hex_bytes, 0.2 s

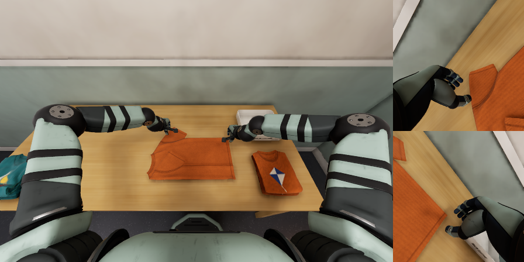R 188 599 420, -1 100 3, -1 -3 100, 32, tips 13 17 105, 18 62 105, 3 62 105, -11 62 102. L -166 598 468, 0 100 2, 0 2 -100, 32, tips 13 -17 104, 18 -62 105, 3 -62 105, -11 -62 102. Base. Head 0 52. Camera 734, 0 79 61, 100 0 0

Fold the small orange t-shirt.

7F793180D81D80180099B80080080080080080080080080080080080087C64C8147E38007FF975800800800800800800800800800800800800800800800800800
